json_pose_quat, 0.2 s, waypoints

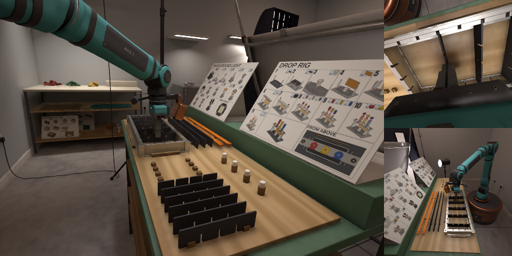R 613 361 48, 0 0 -100, 17 98 0, 2. Camera 314 -360 299, 52 81 -27, 85 -53 5
{"arm": {"position": [0.613, 0.361, 0.048], "rotation": [0.002, 0.087, 0.996, 0.000], "gripper": 0.002}}

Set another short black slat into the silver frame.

{"arm": {"position": [0.613, 0.361, 0.046], "rotation": [0.003, 0.087, 0.996, 0.000], "gripper": 0.000}}
